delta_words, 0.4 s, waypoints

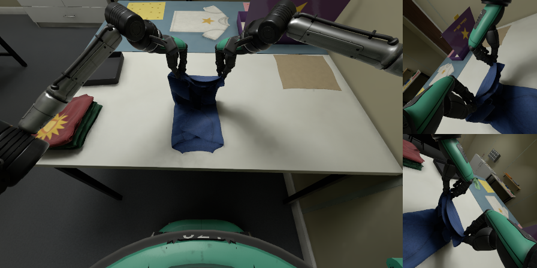R 70 355 460, -4 100 6, -60 -7 80, 0, tips 14 41 125, 22 53 126, 3 50 126, -12 47 122, -28 49 109. L -69 354 463, 5 100 6, -60 8 -80, 2, tips 15 -36 126, 22 -53 126, 5 -53 126, -13 -48 122, -28 -49 109. Base. Head 0 51. Camera 1298, 0 84 54, 100 0 0

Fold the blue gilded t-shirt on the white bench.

R right 2 down 19 near 42 tipnear 1 tipright 1t504534483i497478490m501491495r500500500l500500500 L right 3 down 20 near 41 tipnear 1 tipleft 1 close 2t505463483i497522490m500511494r500500500l500499500 B500500500 E500500
